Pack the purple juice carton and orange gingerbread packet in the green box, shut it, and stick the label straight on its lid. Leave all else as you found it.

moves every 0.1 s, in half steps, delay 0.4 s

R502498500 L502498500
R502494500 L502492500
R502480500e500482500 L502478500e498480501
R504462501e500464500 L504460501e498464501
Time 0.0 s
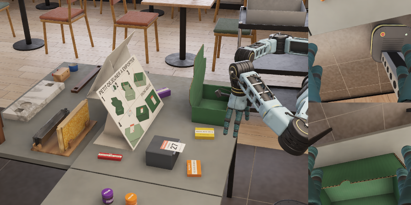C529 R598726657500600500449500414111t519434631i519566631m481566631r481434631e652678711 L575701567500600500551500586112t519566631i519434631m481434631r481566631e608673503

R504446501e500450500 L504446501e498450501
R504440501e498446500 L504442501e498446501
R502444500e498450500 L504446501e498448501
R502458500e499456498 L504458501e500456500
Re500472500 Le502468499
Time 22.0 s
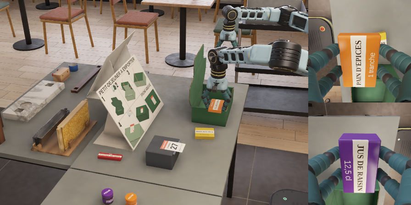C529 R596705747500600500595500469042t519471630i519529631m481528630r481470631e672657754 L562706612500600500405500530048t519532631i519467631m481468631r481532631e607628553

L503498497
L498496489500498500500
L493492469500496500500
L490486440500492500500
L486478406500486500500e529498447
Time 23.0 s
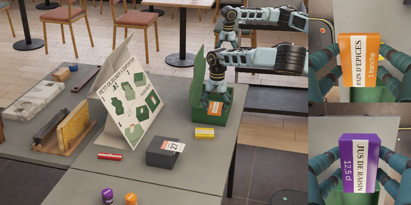C529 R595705747500600500595500469042t519471630i519529631m481528630r481470631e672657754 L560703600500600500403500525048t519532631i519467631m481468631r481532631e610629547

L541504374498476500500e571542427
L547512398498480500500e562550439
L547520425497484497500
L543522451497488497500e538560464
L538524470497492497500e528544476
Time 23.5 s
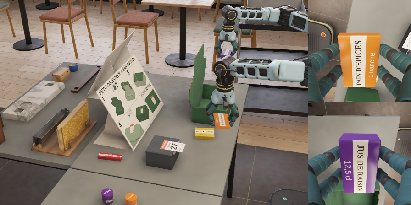C529 R595705747500600500595500469042t519471630i519529631m481528630r481470631e672657753 L561699570499600501400499507048t519532631i519467631m481468631r481532631e625632528

L539530485e527522484
L545538503e525500490
L547546528498506500500e513488497
L544546556500514500500e492532498
L533538574500520500500e474588498
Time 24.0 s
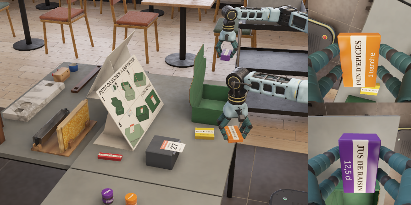C529 R595705747500600500595500469042t519471630i519529631m481528630r481470631e672657753 L571704554500600501400500495048t519532631i519467631m481468631r481532631e637645517

L522524586500522500500e460626505
L516514588500526500500e449626523
L511504591500528500500e442600535
L510498587500528500500e443574540
L510490579500526500500e447552541
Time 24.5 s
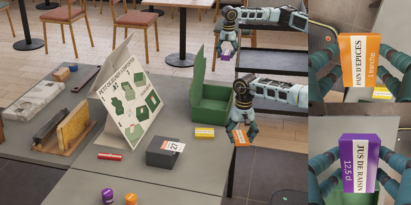C529 R595705747500600500595500469042t519471630i519529631m481528630r481470631e672657753 L579713564500600500400500503048t519532631i519467631m481468631r481532631e639649515

L509488566502522500500e453534540
L506488551502518500500e463522532
L504490536502514500500e473514524
L504494519e484508515
hold
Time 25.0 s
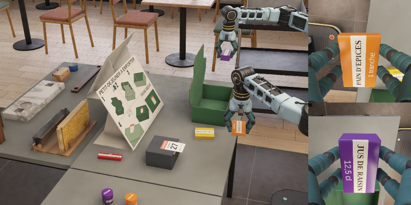C529 R595705747500600500595500469042t519471630i519529631m481528630r481470631e672657753 L581714581500600499402500521048t519532631i519467631m481468631r481532631e628670521

hold
hold
R510500478 L498500524
R520502453 L494500552
R527502430 L488502584e440526568
